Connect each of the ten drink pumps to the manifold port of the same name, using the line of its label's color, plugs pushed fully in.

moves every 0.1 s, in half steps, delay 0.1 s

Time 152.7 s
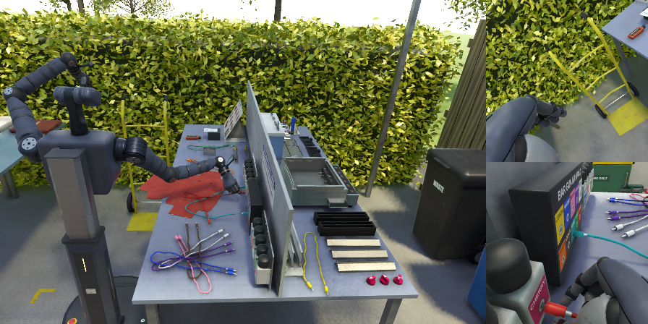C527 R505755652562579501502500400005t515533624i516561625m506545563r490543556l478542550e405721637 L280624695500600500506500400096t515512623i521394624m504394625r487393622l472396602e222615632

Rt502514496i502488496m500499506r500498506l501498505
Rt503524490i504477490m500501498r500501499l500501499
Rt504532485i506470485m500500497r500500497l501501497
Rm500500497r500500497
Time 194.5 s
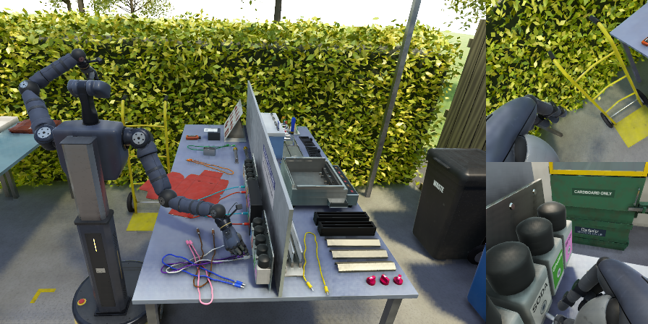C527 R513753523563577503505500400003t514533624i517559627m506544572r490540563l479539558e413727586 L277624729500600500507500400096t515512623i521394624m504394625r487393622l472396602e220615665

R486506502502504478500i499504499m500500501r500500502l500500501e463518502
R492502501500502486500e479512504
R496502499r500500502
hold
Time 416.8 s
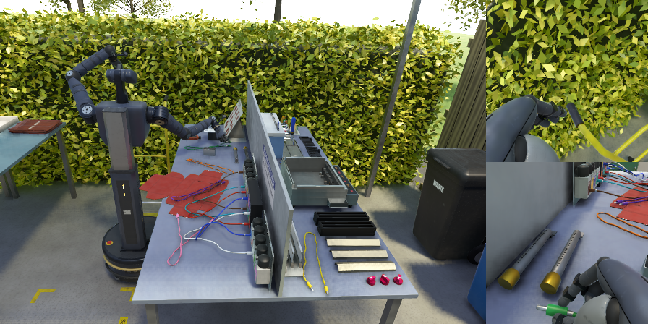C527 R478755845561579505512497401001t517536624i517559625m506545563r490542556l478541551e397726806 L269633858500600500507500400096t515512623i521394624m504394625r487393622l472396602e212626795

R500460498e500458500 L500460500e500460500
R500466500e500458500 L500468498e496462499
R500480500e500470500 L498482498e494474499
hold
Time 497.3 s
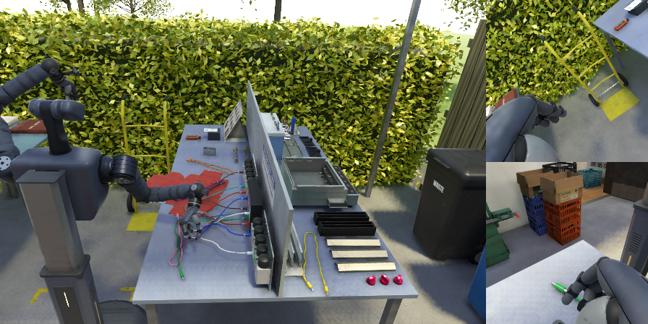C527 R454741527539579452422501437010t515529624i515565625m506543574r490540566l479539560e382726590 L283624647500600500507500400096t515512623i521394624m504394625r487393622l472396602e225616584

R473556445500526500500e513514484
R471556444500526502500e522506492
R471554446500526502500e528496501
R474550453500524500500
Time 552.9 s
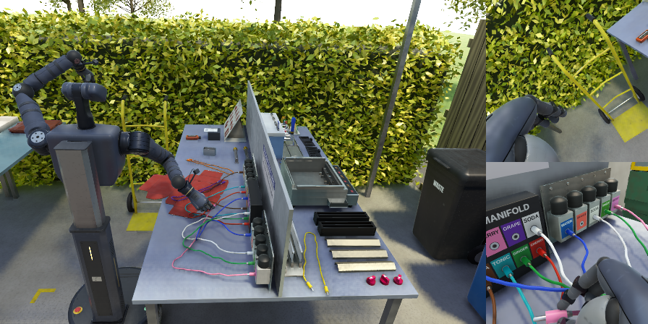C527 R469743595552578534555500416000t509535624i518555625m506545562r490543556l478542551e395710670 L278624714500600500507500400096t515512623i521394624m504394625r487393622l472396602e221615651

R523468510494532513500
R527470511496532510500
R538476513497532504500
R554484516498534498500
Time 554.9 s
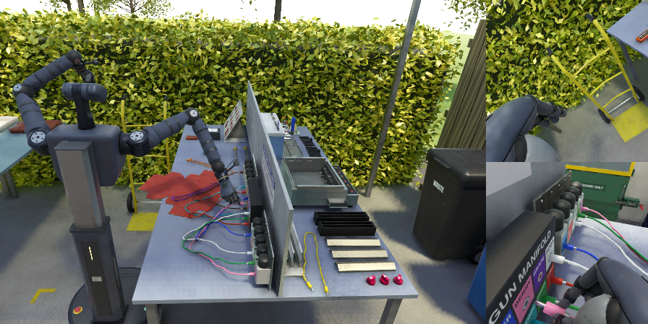C527 R503739602553585502503500400000t518536625i516558626m506545562r490543555l478542551e434644664 L278624714500600500507500400096t515512623i521394624m504394625r487393622l472396602e221616651

hold
hold
Re492512511
hold
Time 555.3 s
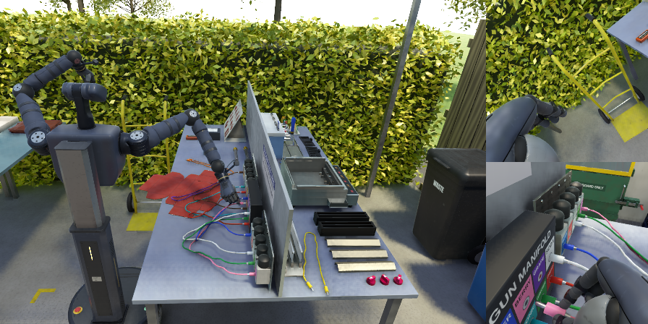C527 R503739602553585502503500400001t517536624i516557626m506545562r490543555l478542551e433645665 L278624714500600500507500400096t515512623i521394624m504394625r487393622l472396602e221616651

hold
hold
hold
Rt501516494i503483493e495510507
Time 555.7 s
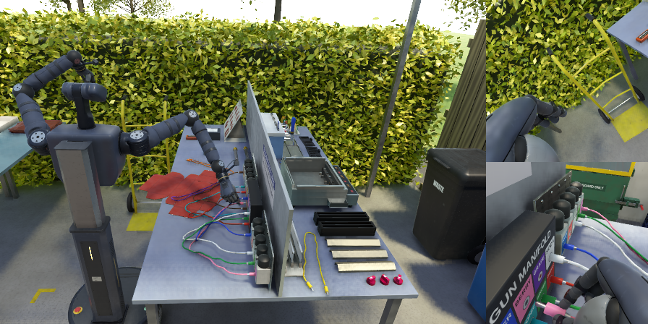C527 R503739602553585502503500400001t516536624i516557626m506545562r490543555l478542551e432647666 L278624714500600500507500400096t515512623i521394624m504394625r487393622l472396602e221616651

hold
hold
Re492510509
hold
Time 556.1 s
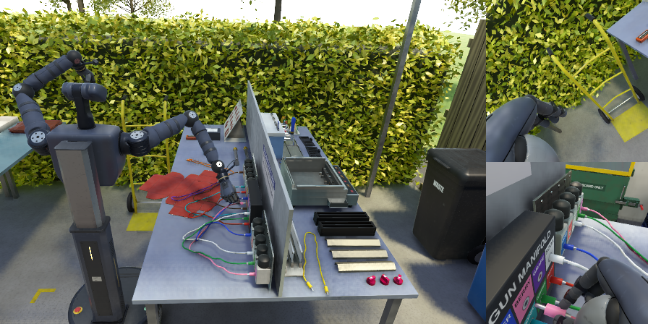C527 R503739602553585502503500400001t515535624i516557626m506545562r490543555l478542551e431648667 L278624714500600500507500400096t515512623i521394624m504394625r487393622l472396602e221616651

hold
Re492510509
hold
Re492514509
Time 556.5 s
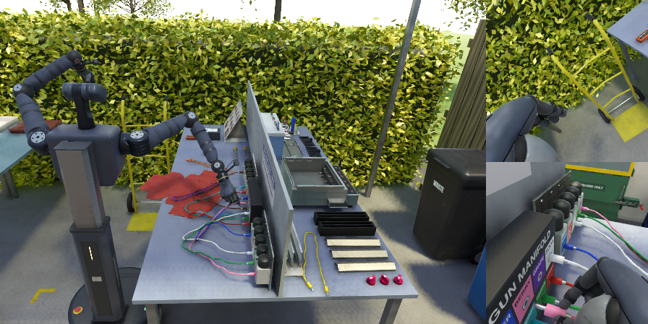C527 R503739602553585502503500400001t515535624i516557626m506545562r490543555l478542551e430651669 L278624714500600500507500400096t515512623i521394624m504394625r487393622l472396602e221616651

Rt501517494
Re490520510
hold
hold
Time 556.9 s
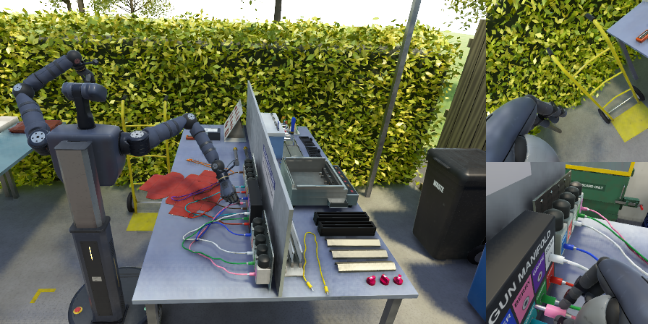C527 R503739602553585502503500400001t514535624i516557626m506545562r490543555l478542551e428654671 L278624714500600500507500400096t515512623i521394624m504394625r487393622l472396602e221616651

hold
hold
Re493512507
Re485526514
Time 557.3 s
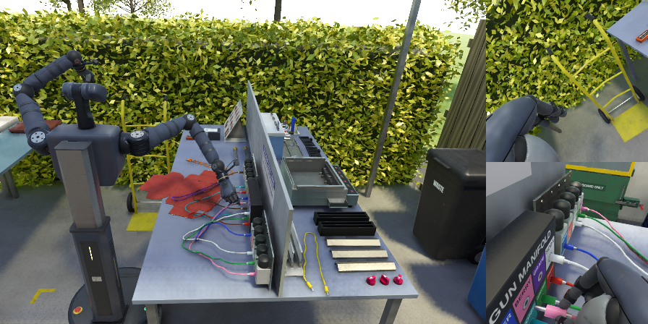C527 R503739602553585502503500400001t514535624i516557626m506545562r490543555l478542551e428654671 L278624714500600500507500400096t515512623i521394624m504394625r487393622l472396602e221616651

Re481540517
Re475552518
Re468568519
Re467574515
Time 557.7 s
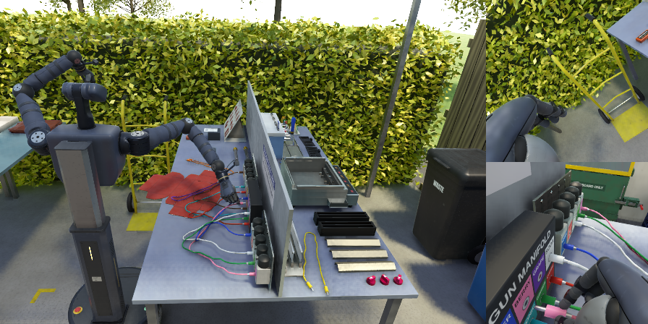C527 R503739602553585502503500400001t514535624i516557626m506545562r490543555l478542551e424663674 L278624714500600500507500400096t515512623i521394624m504394625r487393622l472396602e221616651

Re466580508
Re463588502
Re465590494
Re466588486
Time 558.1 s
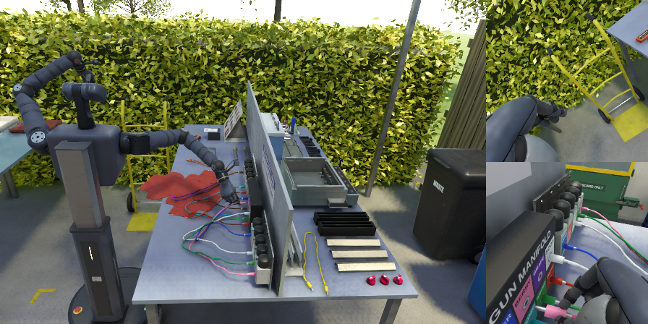C527 R503739602553585502503500400000t514535624i516557625m506545562r490543555l478542551e416681676 L278624714500600500507500400096t515512623i521394624m504394625r487393622l472396602e221616651

Re470586476
Re471586469
Re474584461
Re478580453
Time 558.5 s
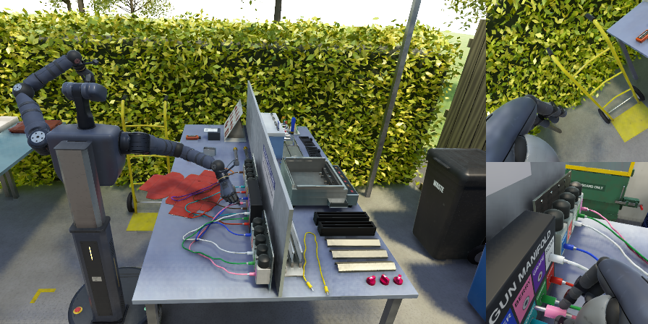C527 R503739602553585501503500400000t514535624i516557625m506545562r490543555l478542551e409701671 L278624714500600500507500400096t515512623i521394624m504394625r487393622l472396602e221615651

R500498500e481576448
Re484572440
Re487568435
Re490562427
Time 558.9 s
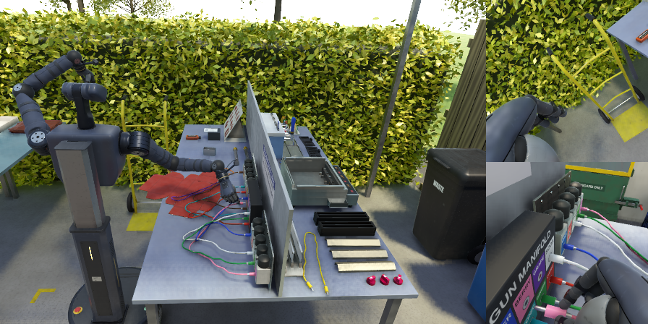C527 R503739602553585501503500400000t514535624i516557625m506545562r490543555l478542551e405718659 L278624714500600500507500400096t515512623i521394624m504394625r487393622l472396602e221616651

Re493554426
Re496532451
hold
hold
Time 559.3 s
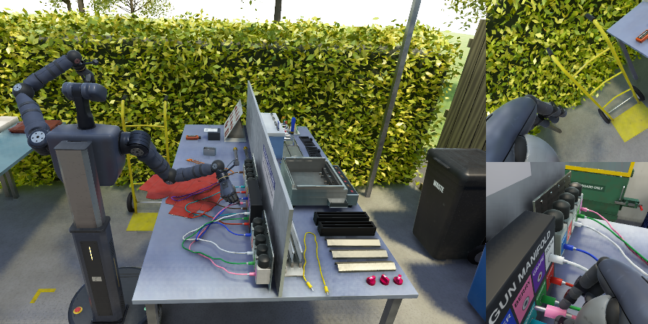C527 R503739602553585501503500400000t514535624i516557625m506545562r490543555l478542551e403729645 L278624714500600500507500400096t515512623i521394624m504394625r487393622l472396602e221615651

hold
hold
R506500499500504502500
R510500500499508504500
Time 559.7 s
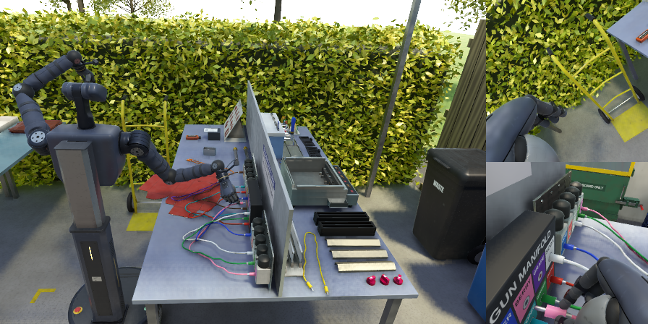C527 R503739602553585502503500400000t514535624i516557625m506545562r490543555l478542551e403729645 L278624714500600500507500400096t515512623i521394624m504394625r487393622l472396602e221616651

R514500502501510506500
R512498502501510506500
hold
R502500500
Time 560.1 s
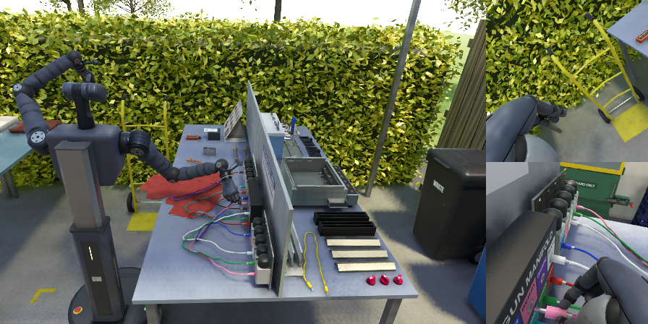C527 R505739602549587498496500400000t513536624i516557625m506545562r490543555l478542551e408726646 L278624714500600500507500400096t515512623i521394624m504394625r487393622l472396602e221616651

hold
hold
R500498500500504502500
R500496500500508502500
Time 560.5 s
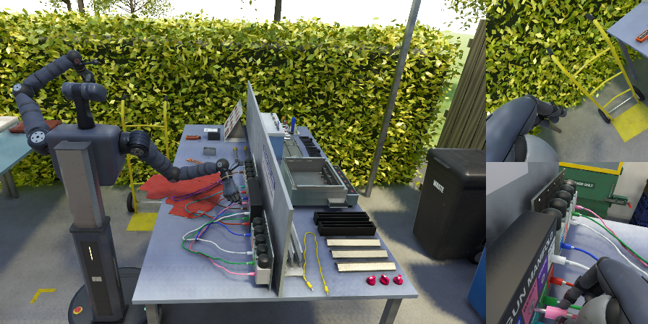C527 R505739602549587498496500400000t513536624i516557625m506545562r490543555l478542551e409726646 L278624714500600500507500400096t515512623i521394624m504394625r487393622l472396602e221616651

R502498500500506500500
hold
hold
hold
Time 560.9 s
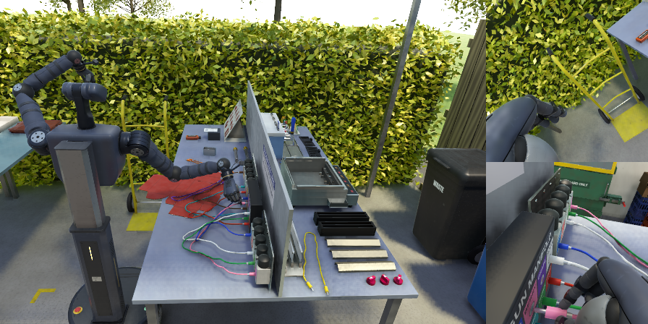C527 R506739602548587496492500400000t512536624i516557625m506545562r490543555l478542551e410725647 L278624714500600500507500400096t515512623i521394624m504394625r487393622l472396602e221616651

R500500500500502500500
R504500501
R508500499
R512500500
R516500503
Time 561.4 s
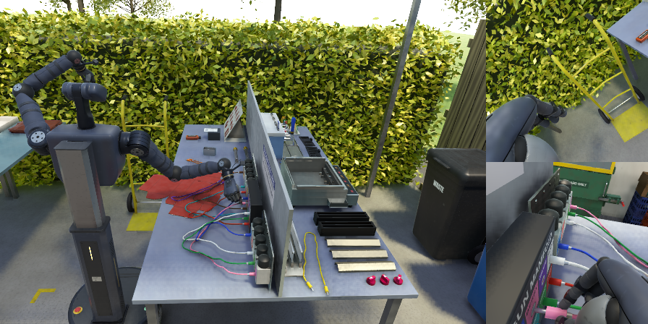C527 R506739602548587495491500400000t512536624i516557625m506545562r490543555l478542551e411725647 L278624714500600500507500400096t515512623i521394624m504394625r487393622l472396602e221616651

R518500503
R514500502t505517494i503481492
R510500504t507520492i504477490r500500501
Rt508523491i505474488
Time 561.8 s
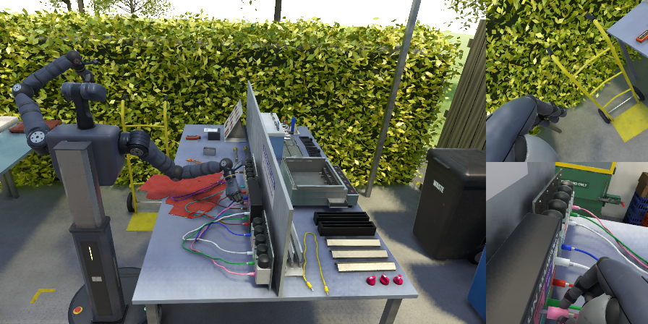C527 R509739602548588495491500400000t511537624i516557626m506545562r490543555l478542551e413724646 L277624714500600500507500400096t515512623i521394624m504394625r487393622l472396602e221616651

Rt508527489i506471486
Rt507529487i505468483
R504502503500498498500t506524490i505474488
R500506502501494494500t502508497i502491497
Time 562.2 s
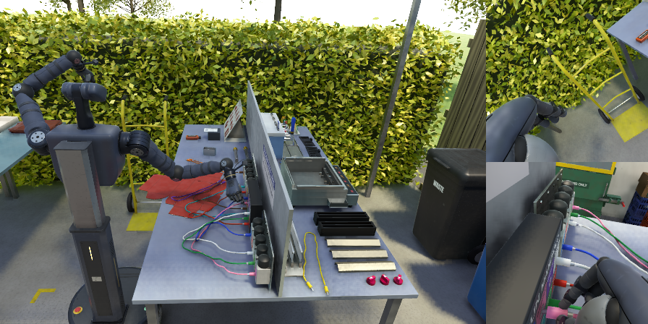C527 R509739603548588495491500400000t512537624i516557626m506545562r490543556l478542551e413724646 L278624714500600500507500400096t515512623i521394624m504394625r487393622l472396602e221616651

R496508501500488490500t500499500i500501500
R494510501498486487500t500498500i501502500
R492510501500488488500t500497500i500503500
R494508501501492492500
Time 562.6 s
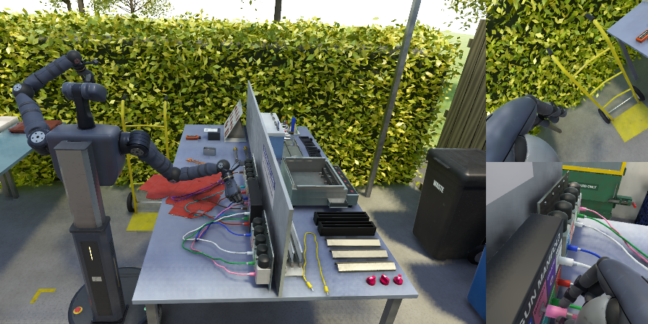C527 R509740603553585498496500400001t512535624i516559626m506545562r490543556l478542551e408727645 L278624714500600500507500400096t515512623i521394624m504394625r487393622l472396602e221615651

Rt499499500
hold
Ri500499499
hold
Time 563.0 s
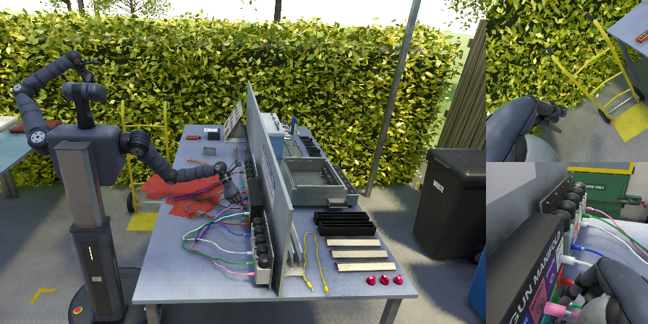C527 R508740603557582501501500400005t512533624i517562626m506545562r490543556l478542551e405729644 L278624714500600500507500400096t515512623i521394624m504394625r487393622l472396602e221616651

hold
R498502500i499498500
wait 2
R500500502
hold
Ri501498499
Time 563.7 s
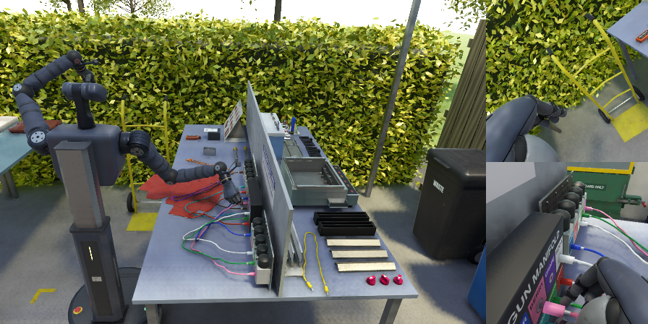C527 R508741603557582501501500400005t512533624i516561626m507545562r490543556l478542551e405729644 L278624714500600500507500400096t515512623i521394624m504394625r487393622l472396602e221616651

hold
Rt503504500i500498499m500499512r500497510l501497509
Ri499500500
R500500500t503504500
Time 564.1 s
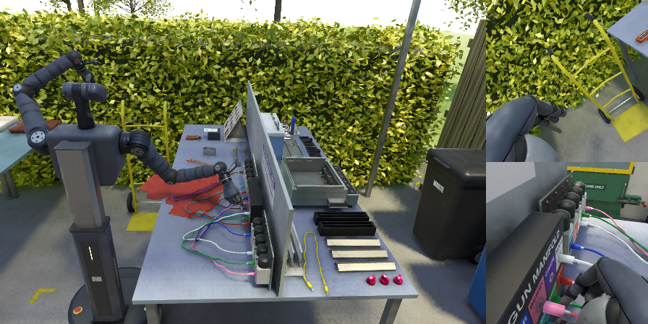C527 R508741603557582501501500400004t512534624i516561625m507544564r490542558l478541552e405729644 L278624714500600500507500400096t515512623i521394624m504394625r487393622l472396602e221616651

Rt502505499i501493498
Rt503517493i503480492m500500498r500501498l500501498
Rt504528487i506469485m500500497r500500497
Rt505531484i507467483m500500497l501500497
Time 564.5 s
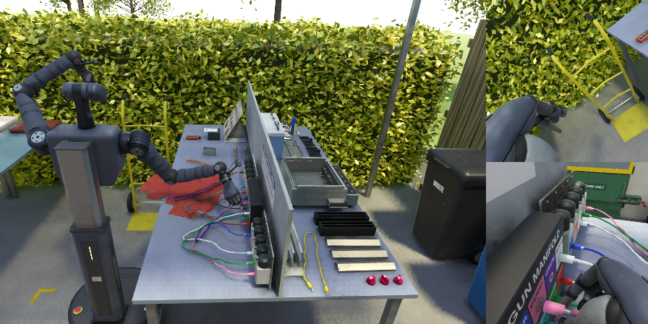C527 R508741603557582501501500400001t514536624i515561625m507544574r490540566l479539559e405729644 L278624714500600500507500400096t515512623i521394624m504394625r487393622l472396602e221616651

Rm500500497r500500497l501500498
R502498502500506500500m500500497r500500497l501500498
R505496505500514500500t505530485m500500497l500500498
R511496506500518500500m500500497r500500497l500500498
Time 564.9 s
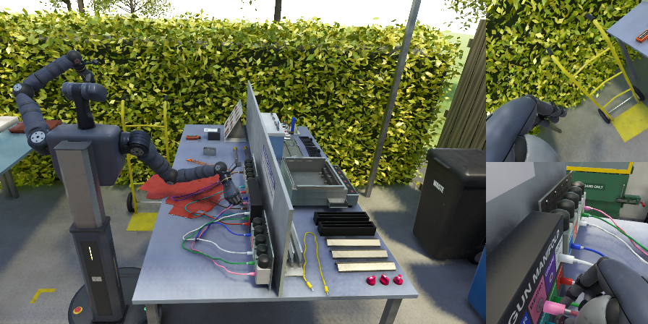C527 R508741603557582500501500400000t513537623i516560625m507544570r490540562l479539556e405728645 L278624714500600500507500400096t515512623i521394624m504394625r487393622l472396602e221616651

R519496509500520500500
R524498512500518498500t507529486m500500497r500501497l500501498
R528500513498514498500
R530500515498510498500t509529486m500500497r500501498l500501498
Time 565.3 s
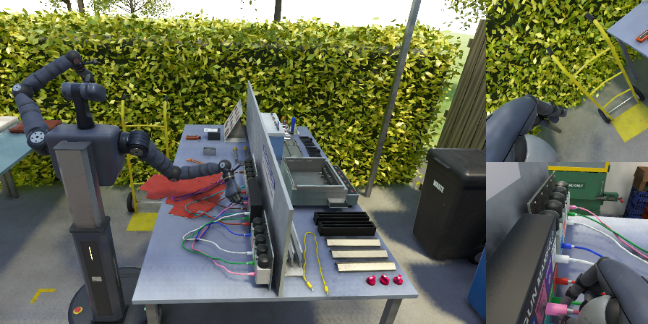C527 R509740604556583492486500401000t510539622i516561625m507544567r490540559l479540554e410725647 L277624714500600500507500400096t515512623i521394624m504394625r487393622l472396602e221616651

R532500516
R526504515
R524502512t510525487m500501499r499501499l500501499
hold
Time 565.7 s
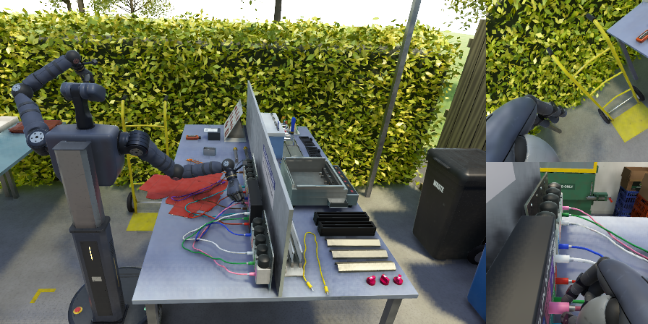C527 R511740605555582487478499402000t508543621i515564626m507544564r490541557l479541552e413723648 L277624714500600500507500400096t515512623i521394624m504394625r487393622l472396602e221616651

hold
R506504501500488498500
R491504492502484498500t510522489i507464483r500501499
R491504492500488500500i507466485
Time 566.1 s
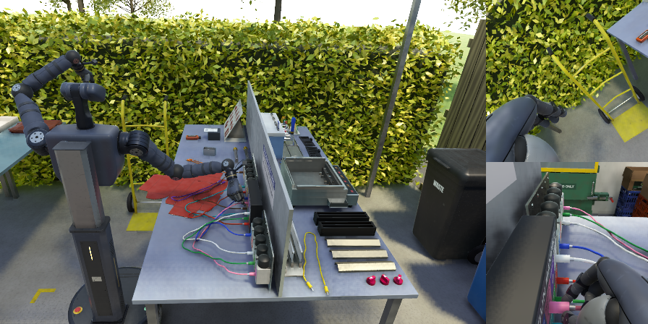C527 R511740605556582489481500402000t509543621i515564626m507545563r490542556l478542551e412723648 L277624714500600500507500400096t515512623i521394624m504394625r487393622l472396602e221616651

R496502497t507524489i506469486
R504502503500500500500
R509502506500504500500t506526487i506471487
R509502506
